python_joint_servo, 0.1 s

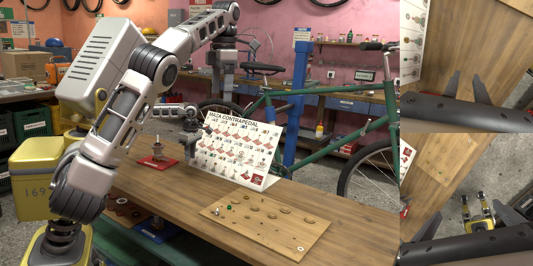R joints 150 -12 -132 39 -16 111 -138, 403 26 498, 0 0 -100, 0 -100 0, 110. L joints 72 79 -69 95 -93 94 -30, 404 456 134, 0 0 -100, -71 -70 0, 29. Torso joints 408. Base. Camera 153 -822 661, 21 93 -31, 98 -21 3
right.servo_j([2.620, -0.209, -2.297, 0.689, -0.275, 1.936, -2.407])
right.gripper.move(0.110)
left.servo_j([1.256, 1.386, -1.205, 1.663, -1.627, 1.634, -0.527])
left.gripper.move(0.029)
torso.move(0.408)
base.move(0.000, 0.000, 0.000)

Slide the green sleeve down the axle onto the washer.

right.servo_j([2.618, -0.211, -2.295, 0.679, -0.277, 1.944, -2.408])
left.servo_j([1.270, 1.265, -1.229, 1.683, -1.658, 1.638, -0.322])
torso.move(0.407)
